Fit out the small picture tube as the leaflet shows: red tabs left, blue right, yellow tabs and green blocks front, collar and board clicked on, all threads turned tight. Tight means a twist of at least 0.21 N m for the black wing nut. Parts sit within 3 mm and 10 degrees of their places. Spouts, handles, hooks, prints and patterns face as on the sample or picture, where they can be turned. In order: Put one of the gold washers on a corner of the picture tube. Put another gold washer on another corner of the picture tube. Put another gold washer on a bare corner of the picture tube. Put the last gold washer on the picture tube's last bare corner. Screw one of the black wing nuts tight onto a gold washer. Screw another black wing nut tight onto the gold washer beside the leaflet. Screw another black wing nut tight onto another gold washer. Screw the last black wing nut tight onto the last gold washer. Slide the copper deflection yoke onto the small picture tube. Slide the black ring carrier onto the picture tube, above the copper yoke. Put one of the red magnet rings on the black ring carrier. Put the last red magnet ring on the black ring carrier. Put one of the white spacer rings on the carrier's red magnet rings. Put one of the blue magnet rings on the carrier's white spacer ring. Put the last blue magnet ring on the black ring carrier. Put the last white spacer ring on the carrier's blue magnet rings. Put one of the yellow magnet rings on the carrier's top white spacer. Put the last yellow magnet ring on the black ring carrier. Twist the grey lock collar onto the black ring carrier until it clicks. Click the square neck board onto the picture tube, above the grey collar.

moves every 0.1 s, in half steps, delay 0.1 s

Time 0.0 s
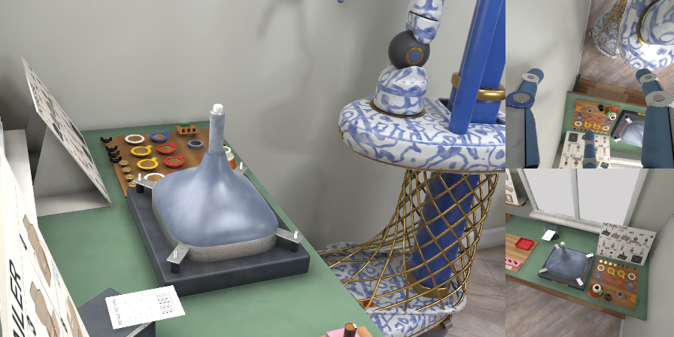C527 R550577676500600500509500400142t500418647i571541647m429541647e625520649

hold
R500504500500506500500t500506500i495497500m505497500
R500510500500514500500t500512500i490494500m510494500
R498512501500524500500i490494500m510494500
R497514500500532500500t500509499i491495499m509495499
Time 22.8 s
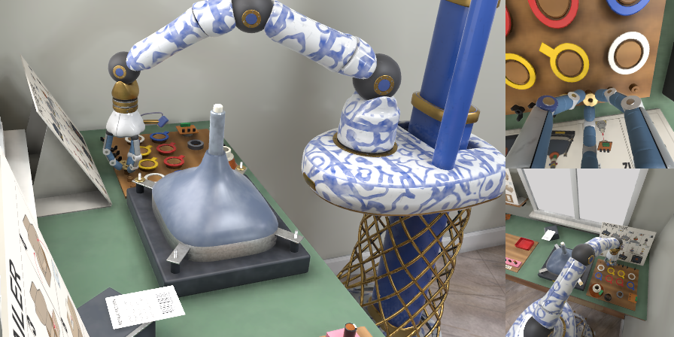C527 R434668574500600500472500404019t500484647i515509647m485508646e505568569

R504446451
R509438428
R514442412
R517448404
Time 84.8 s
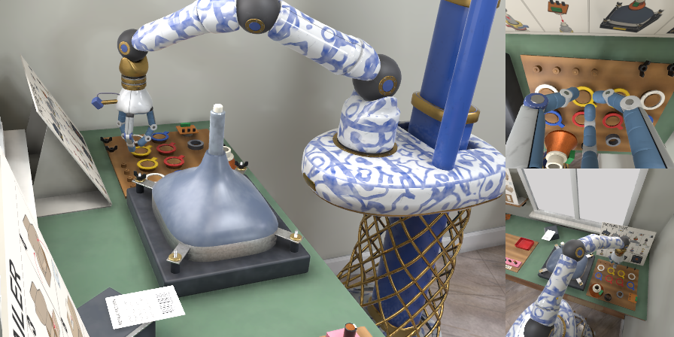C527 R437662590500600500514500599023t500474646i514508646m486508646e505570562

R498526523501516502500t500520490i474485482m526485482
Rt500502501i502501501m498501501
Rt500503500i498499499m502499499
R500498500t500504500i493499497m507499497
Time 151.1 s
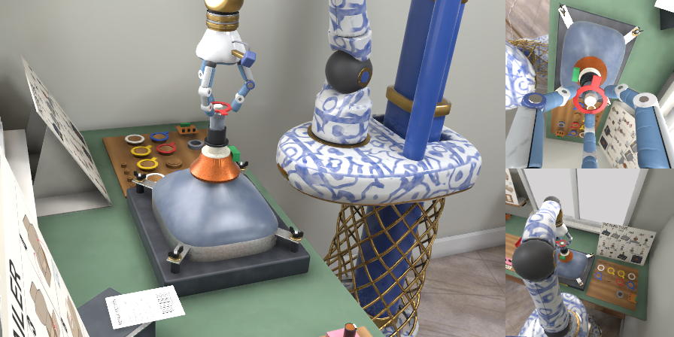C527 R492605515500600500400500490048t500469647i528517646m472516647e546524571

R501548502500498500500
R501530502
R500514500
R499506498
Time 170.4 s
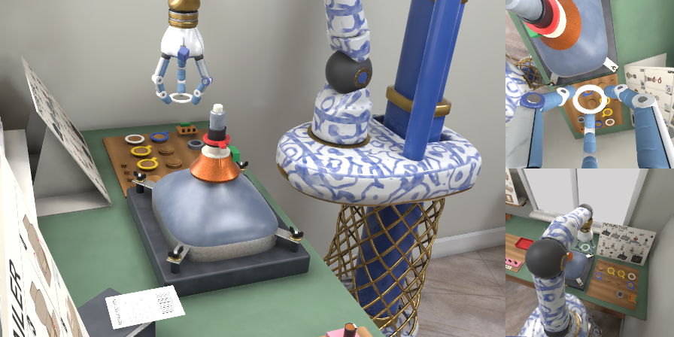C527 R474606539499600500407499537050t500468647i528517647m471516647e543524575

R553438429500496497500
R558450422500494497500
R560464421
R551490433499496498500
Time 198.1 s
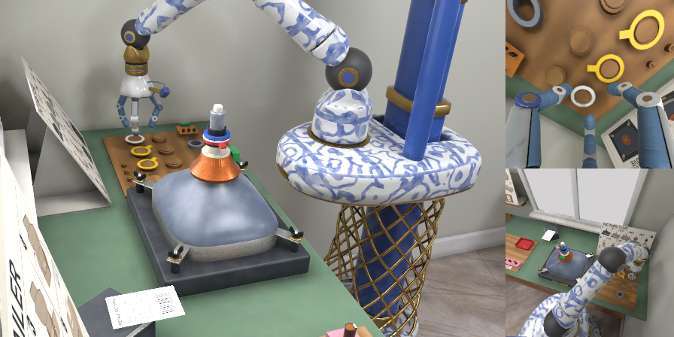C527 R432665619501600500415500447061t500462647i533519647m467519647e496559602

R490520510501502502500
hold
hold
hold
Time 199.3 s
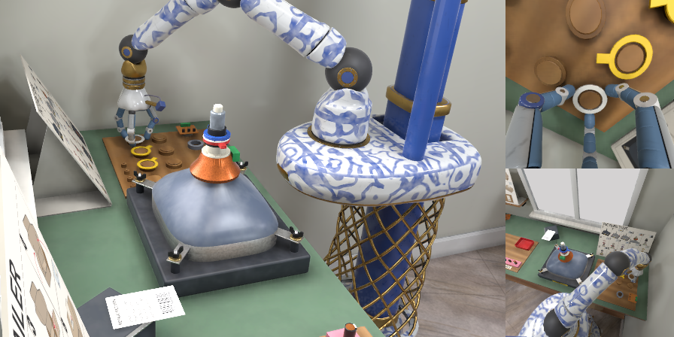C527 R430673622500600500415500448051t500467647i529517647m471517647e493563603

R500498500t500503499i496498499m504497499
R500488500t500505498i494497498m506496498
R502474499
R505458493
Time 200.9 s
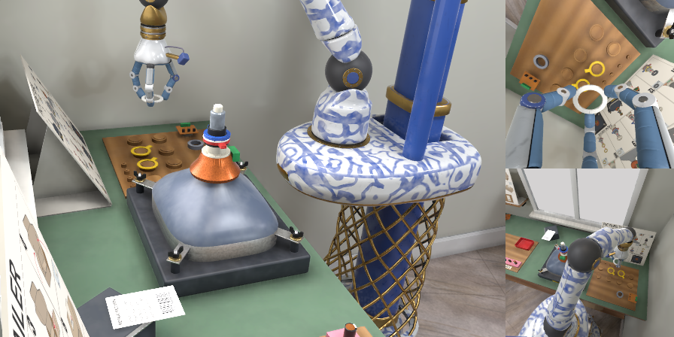C527 R451627587499600500414499448049t500468646i528517647m472516647e526530585

R549442414
R549446414
R548446413
R549448411
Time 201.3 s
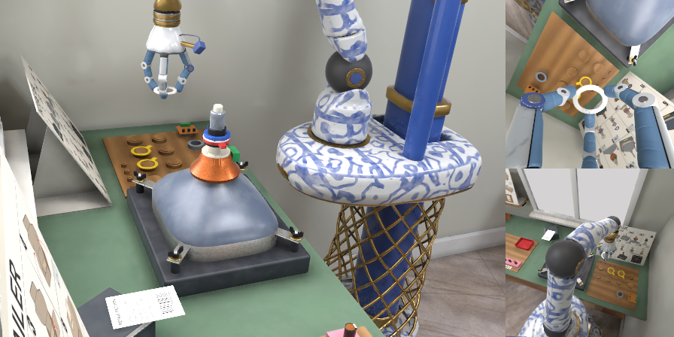C527 R461615569499600501414499448049t500468646i528517647m472516647e537525581

R551452410
R551456410
R552456409
R554460408
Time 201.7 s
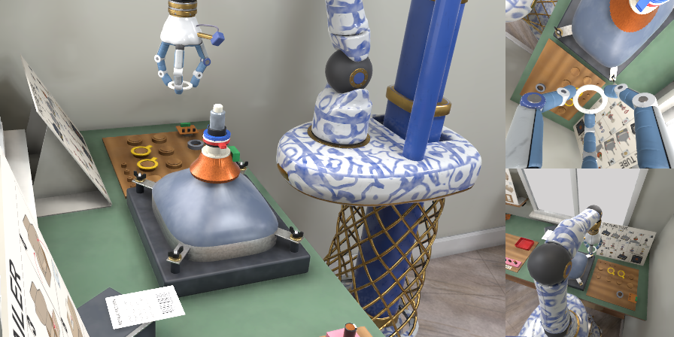C527 R472605550499600501414499448049t500468646i528517647m472516647e545523579

R552464409
R554470408497500497500
R555476406
R551490413
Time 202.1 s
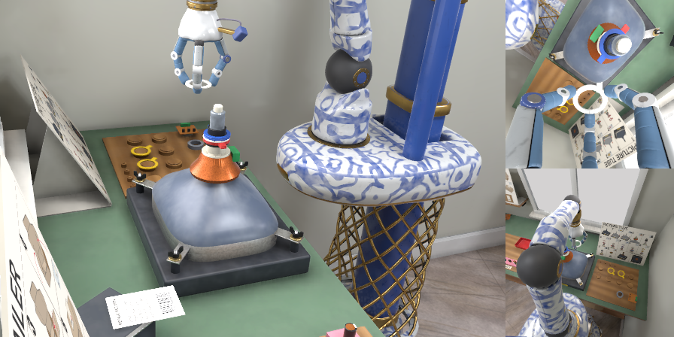C527 R484597530500600500414500448049t500468646i528517647m472516647e548522576

R544502424
R529514451
R516522475500500500500
R505516491
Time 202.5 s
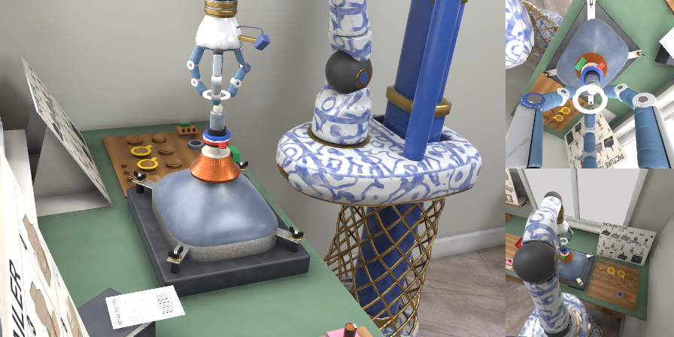C527 R492599516500600500414500448049t500468646i528517647m472516647e547523573

R500506497
hold
hold
R500512500
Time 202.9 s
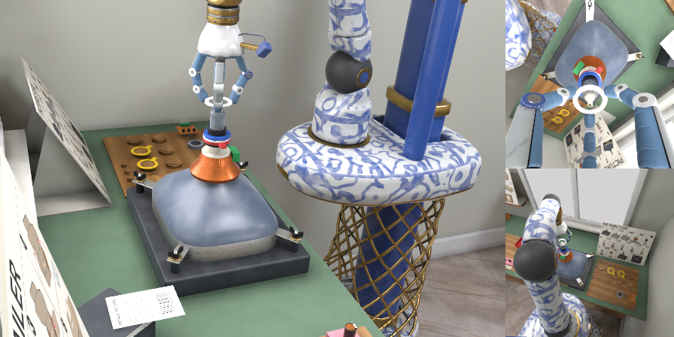C527 R492600515500600500414500448049t500468646i528517647m472516647e547523572

R501526502
R501544502
R501554502
R500548500
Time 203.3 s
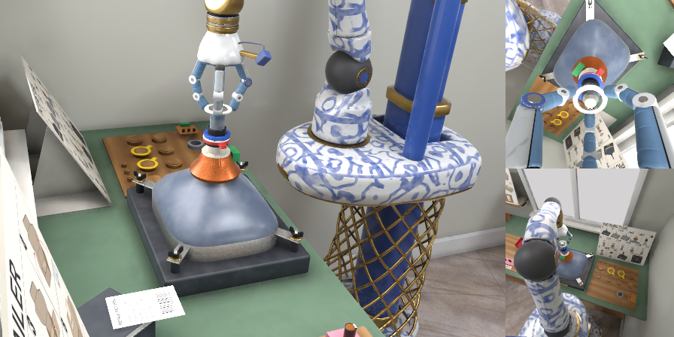C527 R492607516500600500414500448049t500468646i528517647m472516647e545524571

R500530500
R500514500
R502506499
hold
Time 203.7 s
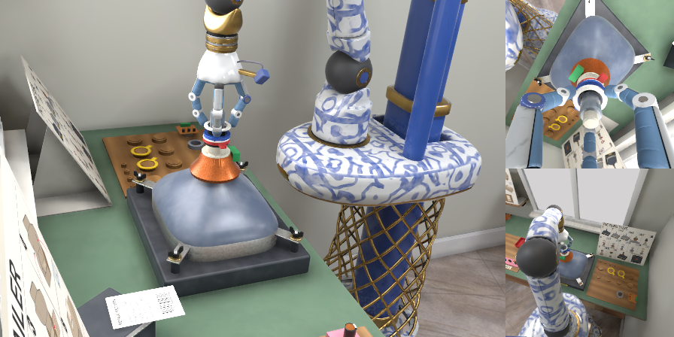C527 R492613515500600500414500448049t500468646i528517647m472516647e544524571

R503500503
R498500504
R497500503
R497500500
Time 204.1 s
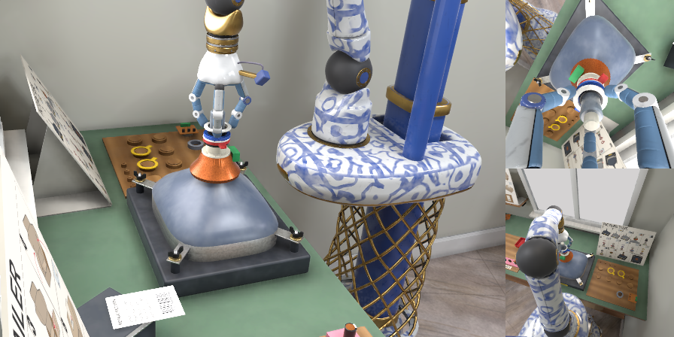C527 R492613516500600500414500448049t500468646i528517647m472516647e544524571

R499502498
R500508497
R503514500
hold
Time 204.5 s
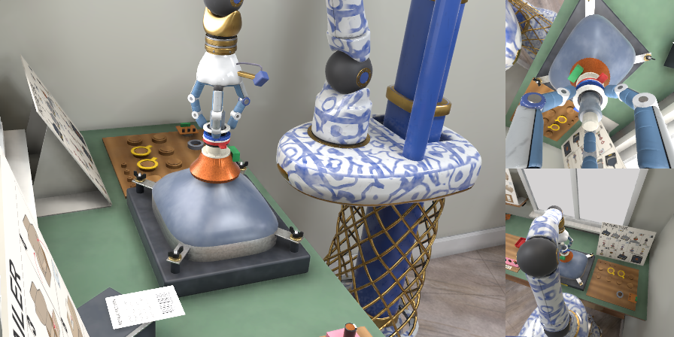C527 R492614515500600500414500448049t500468646i528517647m472516647e544525570

R500504500
R500500500
hold
Rt500502500i496497499m504497499
Rt500501500i499499500m502499500
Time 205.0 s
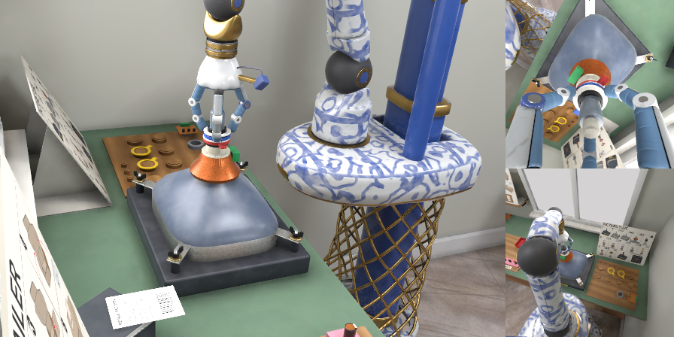C527 R492615516500600500414500448049t500468646i528517647m472516647e544525570

R500500500500498500500t500499500i501500500m499500500
Ri501501500m499501500
Rt500498500i502501500m498501500
Rt500498500i502502500m498501500
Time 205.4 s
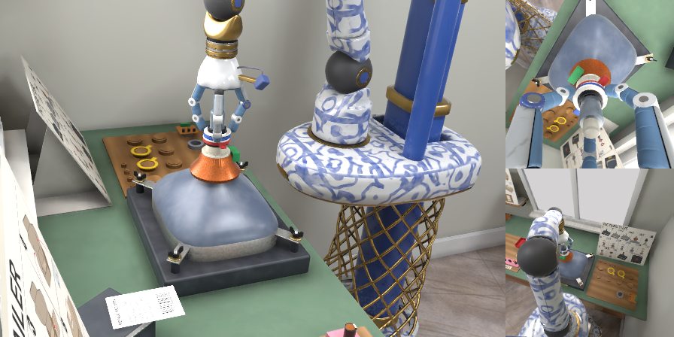C527 R492615516500600500415500448052t500467647i530517647m471517647e544525570

R500496500t500495500i504503500m496502500
R500480500i503502500
R498458501
R497430503500502500500
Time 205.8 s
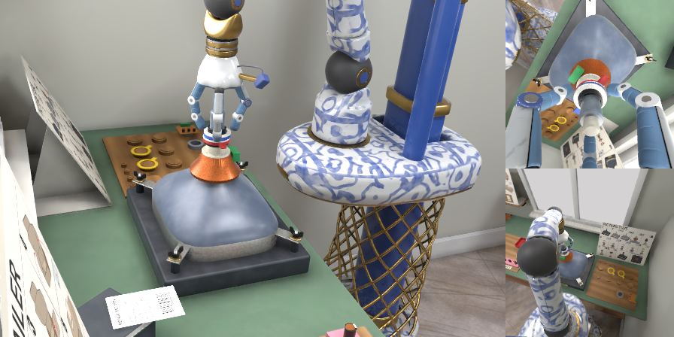C527 R492613515500600500415500448060t500462647i533519647m467519647e545524571

R495412507500504500500
R488420517500506500500
R480440529500506500500
R470472545502508499500
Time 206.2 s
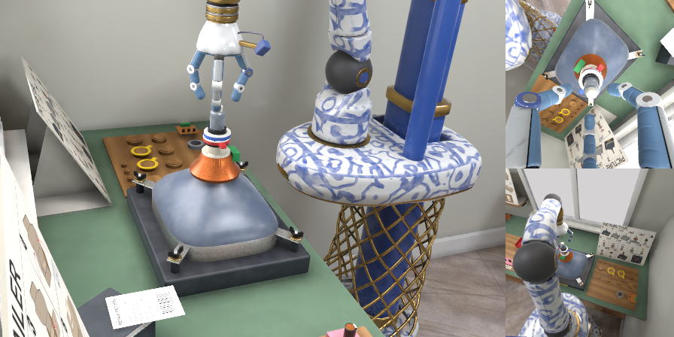C527 R490596518499600500413499451061t500462647i533520647m467519647e548523574

R460504558502508499500
R451534573500508500500
R446554580500508500500
R448564578500508500500
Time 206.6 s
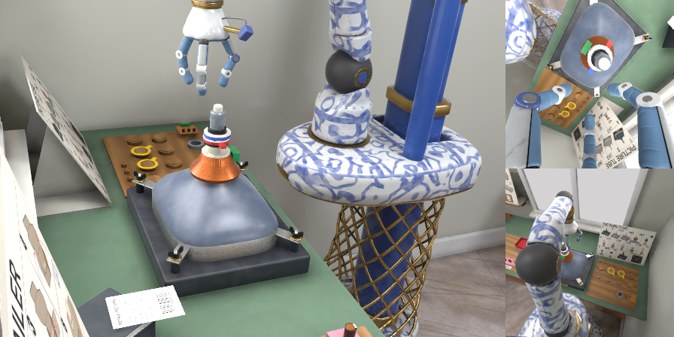C527 R481599532500600500410500456061t500462647i533520647m467519647e546523577

R449570577501508502500
R451572576501508502500
R452572575501508502500
R451576573501508502500
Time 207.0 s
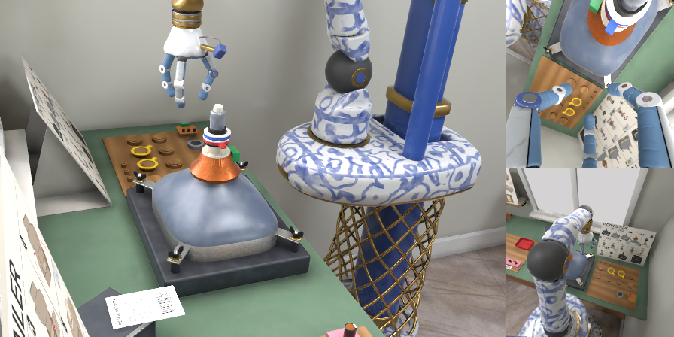C527 R470614548500600500408500461061t500462647i533520647m467519647e538525577

R453576572501508502500
R454578573500508500500
R453578572500508500500
R454580570501508502500
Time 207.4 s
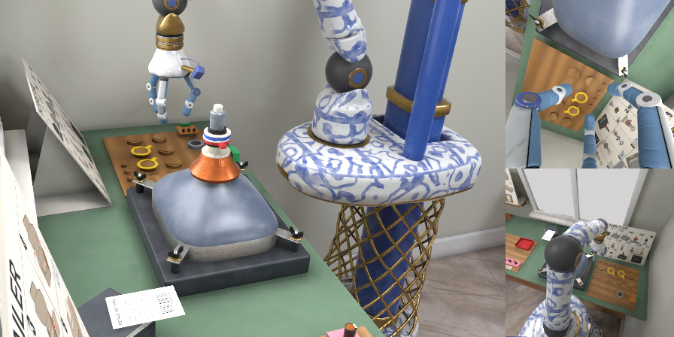C527 R460631563501600500406501466061t500462647i533520647m467519647e526530579

R456582566500508503500
R459586564500508503500
R461588560501508502500
R466594550501508502500
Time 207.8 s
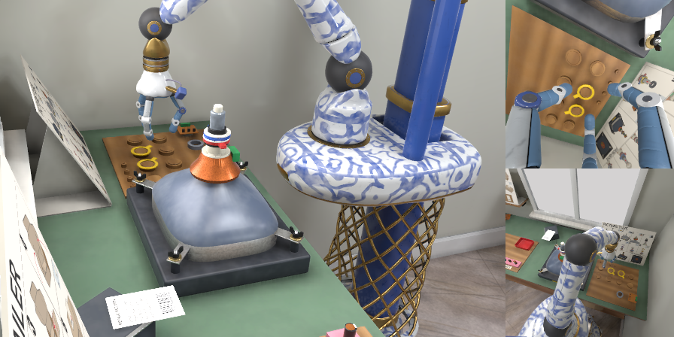C527 R451649577501600500404501472061t500462647i533520647m467519647e512539582

R471592541501508502500
R483576527501506502500
R493554513500504503500
R500528503
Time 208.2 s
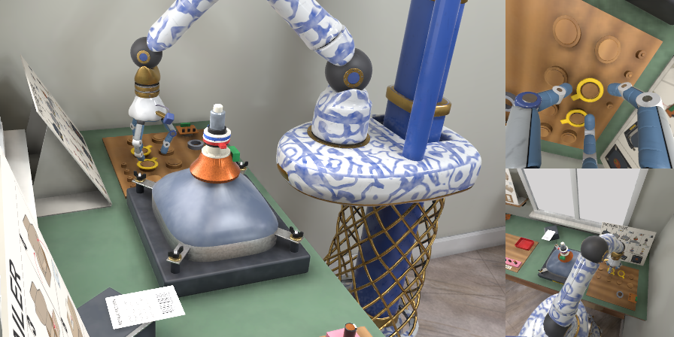C527 R446667585501600500403501477061t500462647i533520647m467519647e502548584

hold
hold
hold
hold
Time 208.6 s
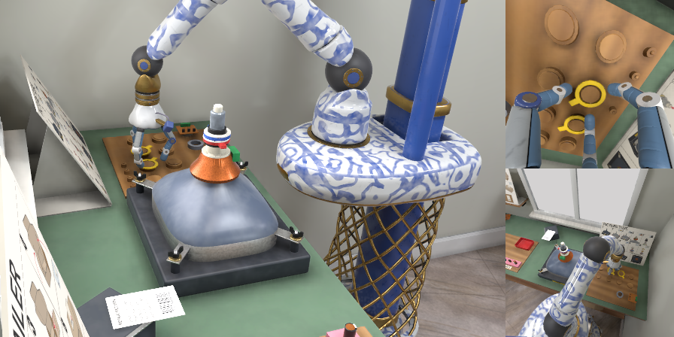C527 R446669585500600500403500477061t500462647i533520647m467519647e502549584

hold
R499512498
R499522498t500503500i497498500m503498500
R500522500t500506500i495497500m505497500
R500514500
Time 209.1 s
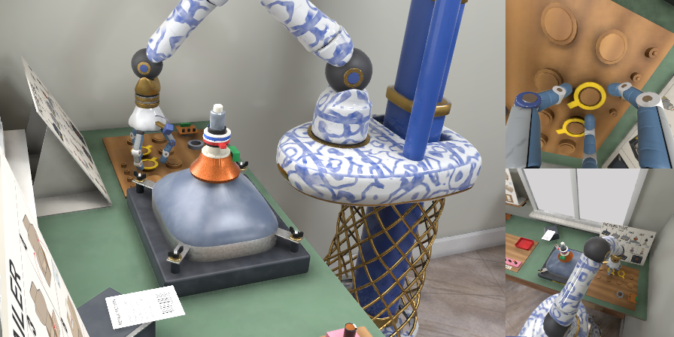C527 R445672585500600500403500477059t500463647i532519647m468519647e500551584

R500506500t500506500i495497500m505497500
Rt500506500i495497500m505497500
Rt500503499i496497499m505498499
R500498500t500504498i494496497m507496497
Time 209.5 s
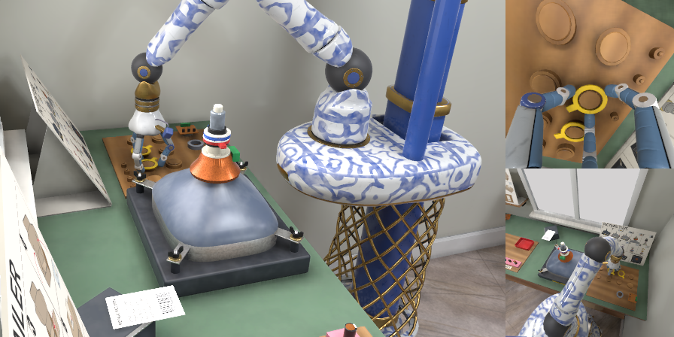C527 R445673585500600500403500477050t500468647i529517647m471517648e500551584

R502488499
R503476497500502500500i494497498
R505462493500506500500t500505499
R507448487500510500500
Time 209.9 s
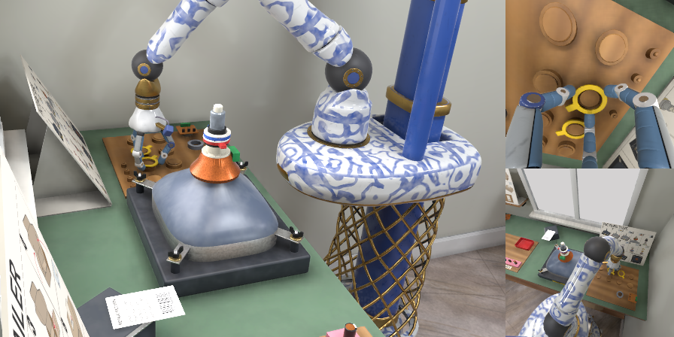C527 R446670585500600500402500478049t500467647i528516646m472516646e502548583

R512428477500514500500
R519412469502518499500
R525406461500520497500
R529404456499522498500
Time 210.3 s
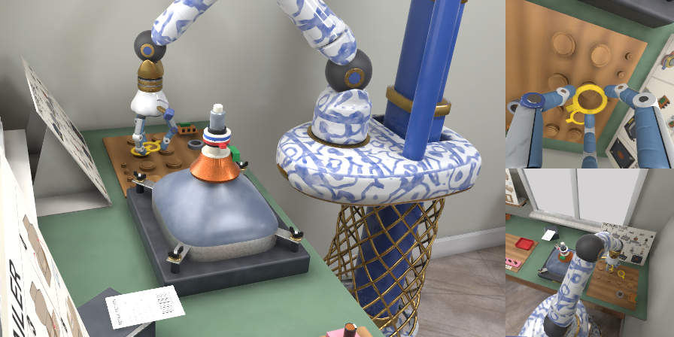C527 R449653579500600500401500489049t500468647i528517646m472516646e513539580

R531408452500520500500
R533408448502520499500
R534412444500520497500
R536416443499520498500
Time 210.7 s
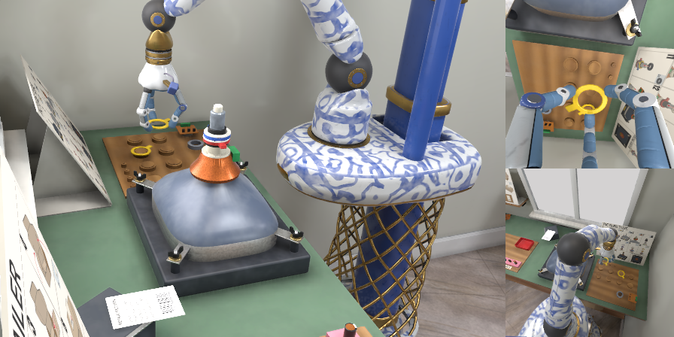C527 R456634569500600500400500505049t500468647i528517646m472516646e527530577

R539418440499520498500
R542420438500520500500
R544424434502520499500
R546428430500520497500
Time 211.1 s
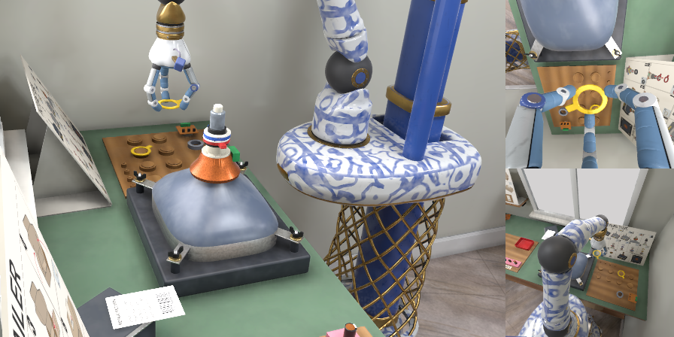C527 R465616556499600500402499520049t500468647i528517646m472516646e539525576

R546434427499520498500i495496499m505498499
R549438427499520498500
R551444423499518498500
R553450419499520498500
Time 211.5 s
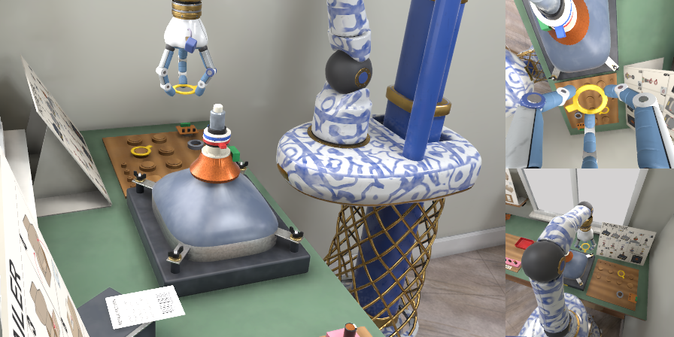C527 R475602540500600500406500534049t500468647i529516647m472517647e546523576

R556462416500520497500
R556474416502520499500
R551492423500520500500
R541510439499518498500
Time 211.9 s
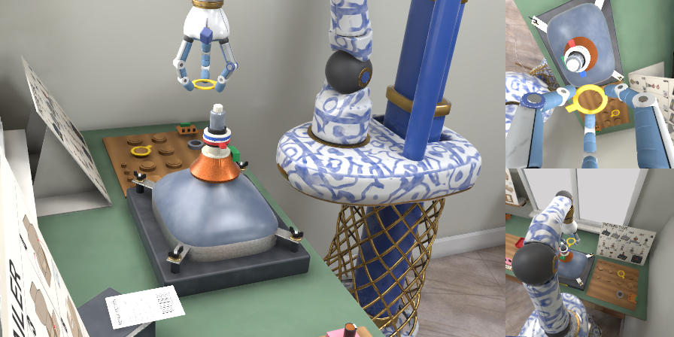C527 R487595522500600501412499548049t500468647i529516647m472517647e549523572

R527522463499516498500
R512528483499514498500
R503518495
Ri494497498m505496498
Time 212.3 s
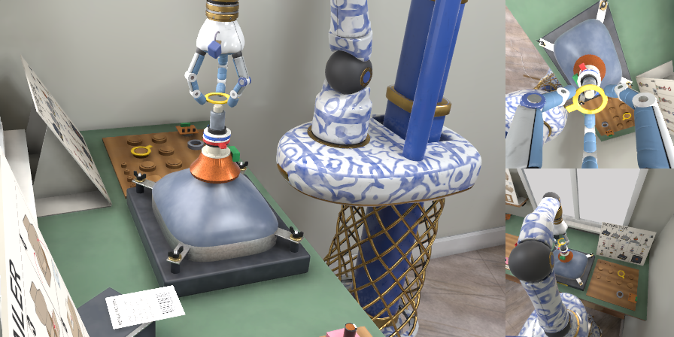C527 R492600516501600500418500557049t500468647i529516647m472517647e548523570

hold
hold
R501512502
R501528502500498500500
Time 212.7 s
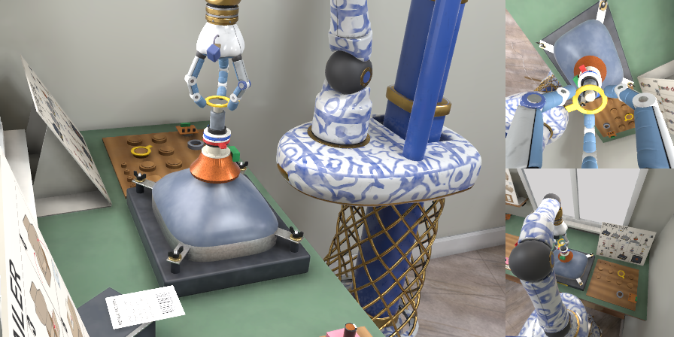C527 R492600515501600500418501557049t500468647i528517646m471516646e548523570

R500544500
R500554500498496501500
R502546499
R503530500501498502500
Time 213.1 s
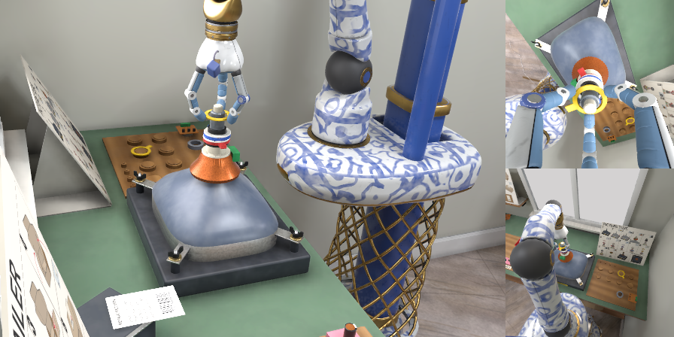C527 R492610515500600500417501556049t500468647i528517646m471516646e547524569

R500516500
hold
R500500500
R503500500
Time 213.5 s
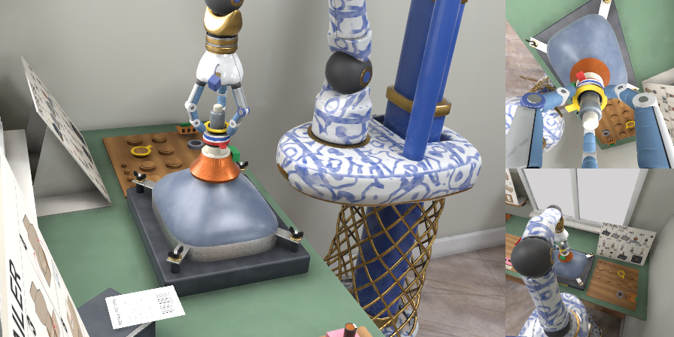C527 R492613515500600500417500555049t500468647i528517646m471516646e546524568

hold
R501500504
R500502503
R498502501
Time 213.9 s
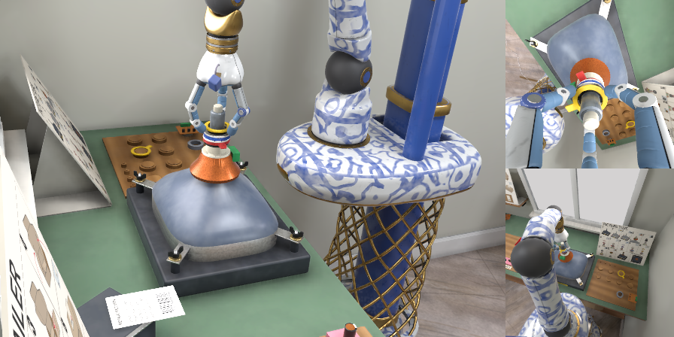C527 R492613516500600500417500555049t500468647i529517646m472516646e546524568

R499504498
R500508500m505498499
hold
hold
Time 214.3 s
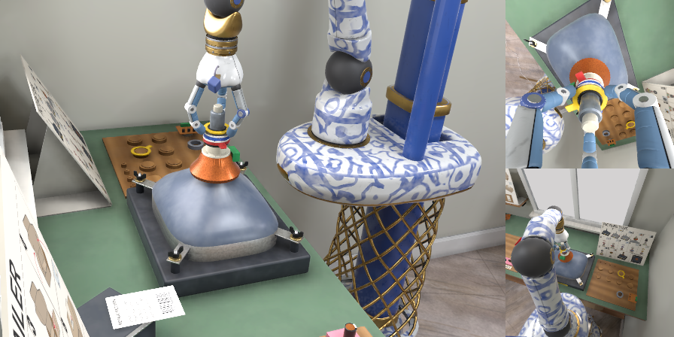C527 R492615515500600500417500555049t500468647i528517646m471516646e546525568

hold
R500500500500498500500t500502499i497498499m503499499
Rt500499500i499500500m500499500
Ri501501500m499500500
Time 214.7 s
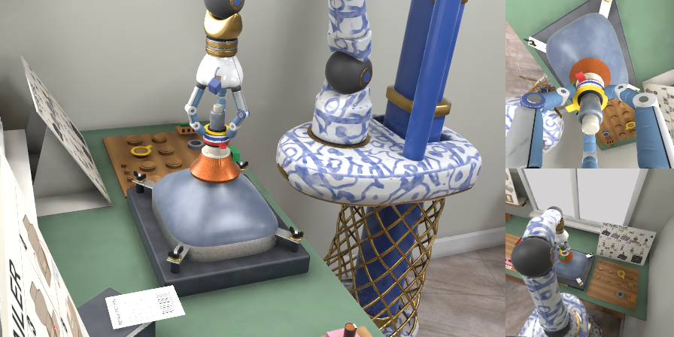C527 R492615515500600500416500554051t500467647i529517646m471516646e546525568

Rt500498500i502501500m498501500
Rt500498500i502501500
R500496500t500497500i503501500m498502500
R500478500t500495500i503502500m497502500
R500458500t500496500
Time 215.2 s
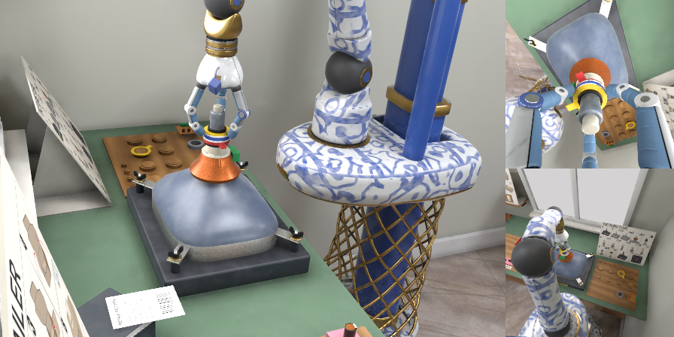C527 R492614515500600500416500554056t500464647i531518646m469518647e546524568

R497432503500498500500i502501500
R492416506500496500500t500500499i501500500
R484426515499494498500t500501500
R474448529499494498500
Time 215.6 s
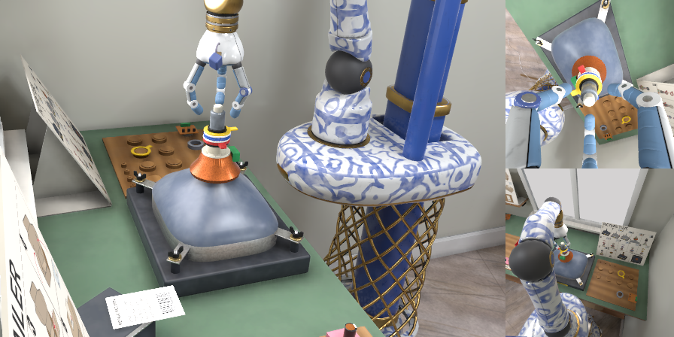C527 R491599516500600500415500553061t500461646i533519647m467519647e548523571

R460480545500494500500
R451512557501492502500
R446538570502492499500
R444556576502494499500
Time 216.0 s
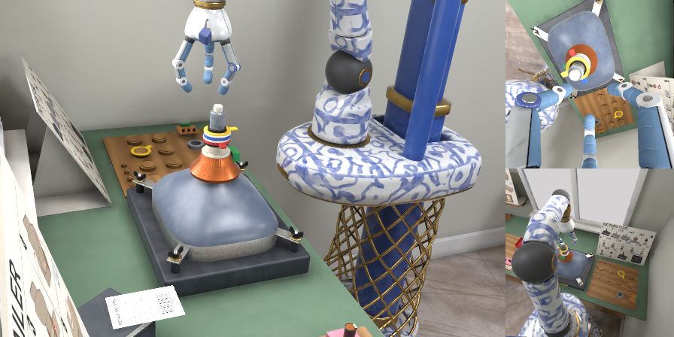C527 R482597526500600500412500548061t500462647i533519647m467519647e546523573

R445564578501494502500
R448568578500494503500
R449568577498494501500
R452570577500494500500
